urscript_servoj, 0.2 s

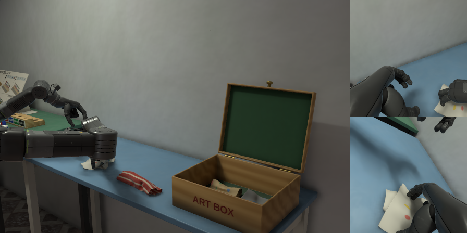R joints 90 27 -88 89 67 -53 25, 582 -13 18, -1 0 -100, 73 68 -1, 80, tips 15 -1 124, 23 95 125, 6 95 126, -10 40 66, -22 39 60. L joints 77 39 -48 101 56 -75 56, 609 127 173, 8 -41 -91, -100 0 -9, 49, tips 15 -15 125, 24 -79 126, 6 -79 126, -10 -40 66, -21 -39 59. Torso joints 175. Base. Camera -374 -1277 615, 74 62 -25, 64 -77 -1
servoj([1.5740, 0.4688, -1.5444, 1.5542, 1.1656, -0.9196, 0.4330]) # right
rq_move(41) # right
set_thumb([0.015, -0.001, 0.124]) # right
set_index([0.023, 0.095, 0.125]) # right
set_middle([0.006, 0.095, 0.126]) # right
set_ring([-0.010, 0.040, 0.066]) # right
set_little([-0.022, 0.039, 0.060]) # right
servoj([1.3429, 0.6794, -0.8347, 1.7661, 0.9821, -1.3151, 0.9852]) # left
rq_move(125) # left
set_thumb([0.015, -0.015, 0.125]) # left
set_index([0.024, -0.079, 0.126]) # left
set_middle([0.006, -0.079, 0.126]) # left
set_ring([-0.010, -0.040, 0.066]) # left
set_little([-0.021, -0.039, 0.059]) # left
set_torso([0.175])
set_base([0.000, 0.000, 0.0000])

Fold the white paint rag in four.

servoj([1.5634, 0.4733, -1.5353, 1.5510, 1.2778, -0.8970, 0.2358]) # right
rq_move(44) # right
set_middle([0.007, 0.094, 0.126]) # right
set_ring([-0.010, 0.040, 0.065]) # right
set_little([-0.021, 0.039, 0.059]) # right
set_thumb([0.015, -0.014, 0.125]) # left
set_index([0.024, -0.078, 0.126]) # left
set_base([0.000, 0.000, -0.0001])
